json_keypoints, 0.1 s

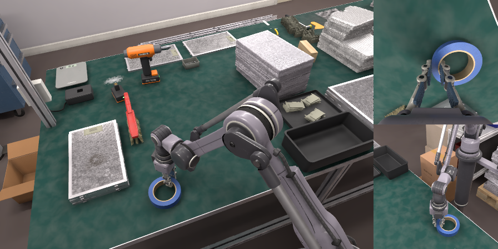R 446 215 786, 0 0 -100, -72 69 0, 16. Camera -21 269 1544, 67 -19 -72, -33 -94 -6
{"arm": {"points": [446.7, 215.0, 906.2, 459.3, 202.2, 786.2, 433.5, 227.0, 786.2]}}

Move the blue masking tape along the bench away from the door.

{"arm": {"points": [443.6, 227.3, 923.6, 450.5, 220.0, 803.6, 436.1, 233.9, 803.6]}}
